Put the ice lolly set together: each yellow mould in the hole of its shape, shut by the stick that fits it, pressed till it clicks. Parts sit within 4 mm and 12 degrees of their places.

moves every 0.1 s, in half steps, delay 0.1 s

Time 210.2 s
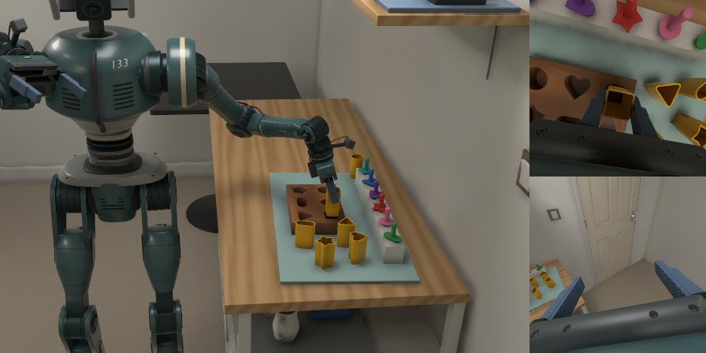C527 R404613559578532447452476415110e317658583 L556723655531595499501499400037e490687710

L500532500
L500532500
L500530500
L500518500
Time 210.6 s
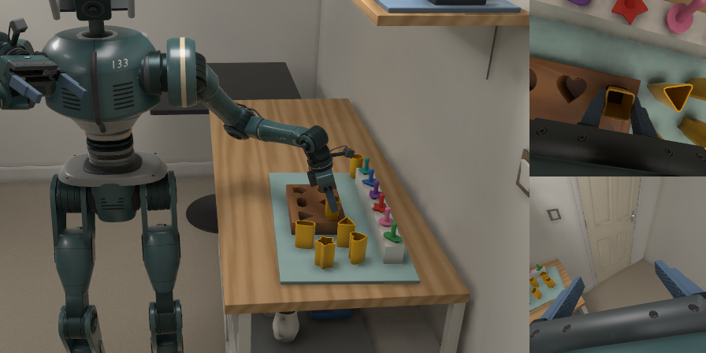C527 R404613559578532447452476415110e317658583 L556730655531595499500499400037e488688710

hold
L500500500
hold
L500500500500500500511
hold
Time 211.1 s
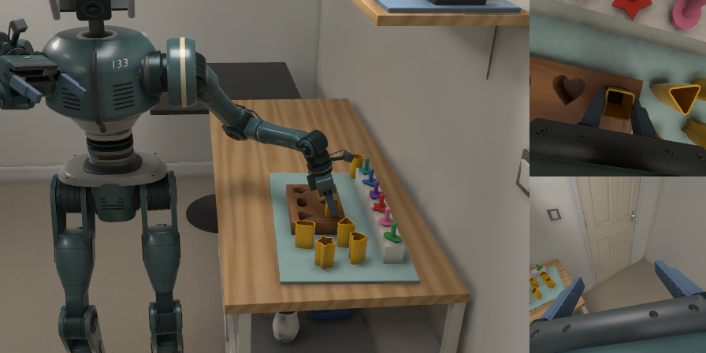C527 R404613559578532447452476415110e318658583 L556733655531595499500499400037e487689709

hold
hold
L500496500
L500472500
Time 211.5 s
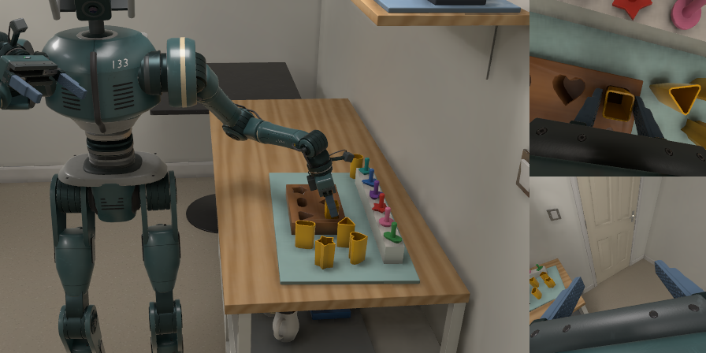C527 R404613559578532447452476415110e318658583 L556733655531595499500499400048e487689709

L500444502
L505422514500496500500
L511418533500490500508
L520436562500486498500
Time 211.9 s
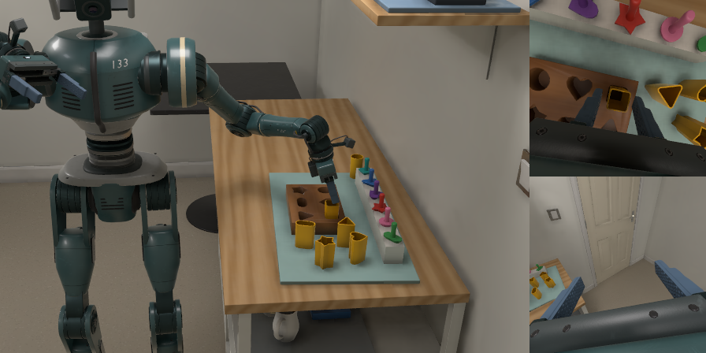C527 R404613559578532447452476415110e318658583 L556720657531595500502499400048e489686710

L528462587500484498500
L533482603502482498500
L535492606502484498500
L537498606500486498500
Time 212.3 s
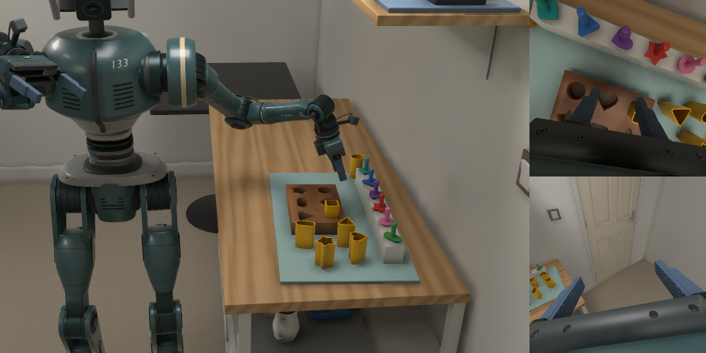C527 R404613559578532447452476415110e318658583 L563712675532594504514499401056e488682716

L537502604500486498500e484492517
L535506606502484498500
L533508603502484498500
L535510604502486498500
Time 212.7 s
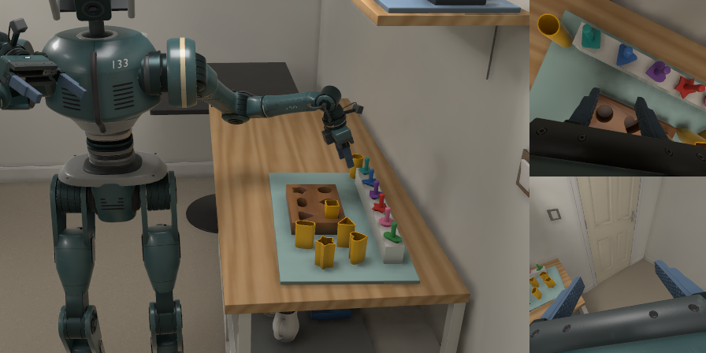C527 R404614559578532447452476415110e317658583 L569713694533594507523499403056e484680720

L535514604500486498500
L535516602500486498500
L533518599502484498500e514490499
L533524597502484498500
